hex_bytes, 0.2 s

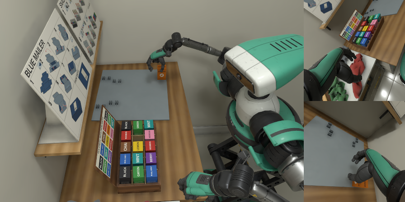R 18 872 1217, 0 100 0, -96 0 28, 43, tips 15 18 125, 24 76 126, 6 76 125, -10 40 64, -22 40 58. L 137 782 411, 0 100 0, 85 0 -53, 60, tips 15 -9 125, 24 -84 126, 6 -84 125, -10 -40 66, -21 -39 59. Base. Camera 1026, -1 68 74, 100 1 0

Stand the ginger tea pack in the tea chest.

7FF7FA7F68007FE7F38977FF7EE80080081280080081280080080080C800800800800800800800800800601800800800800800800800800800800800800800800800800800800
